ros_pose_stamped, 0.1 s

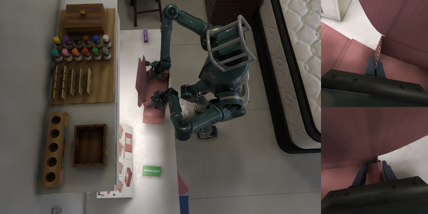R 464 -103 40, 44 -17 -88, -8 -99 15, 43. L 475 109 28, 64 0 -77, -1 -100 0, 3. Base. Camera 459 689 1514, -3 -35 -93, -100 6 1
right_pose: {position: {x: 0.4636, y: -0.1031, z: 0.0403}, orientation: {x: 0.970, y: -0.024, z: 0.228, w: 0.081}}
right_gripper: {position: 0.0435}
left_pose: {position: {x: 0.4752, y: 0.1093, z: 0.0276}, orientation: {x: -0.940, y: 0.005, z: -0.342, w: 0.000}}
left_gripper: {position: 0.0025}
base: {forward: 0.0000, left: 0.0000, turn_left: 0.000}

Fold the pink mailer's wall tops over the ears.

right_pose: {position: {x: 0.4642, y: -0.1074, z: 0.0402}, orientation: {x: 0.967, y: -0.029, z: 0.239, w: 0.083}}
right_gripper: {position: 0.0074}
left_pose: {position: {x: 0.4781, y: 0.1107, z: 0.0250}, orientation: {x: -0.936, y: 0.004, z: -0.353, w: -0.002}}
left_gripper: {position: 0.0036}
base: {forward: 0.0000, left: 0.0002, turn_left: 0.000}
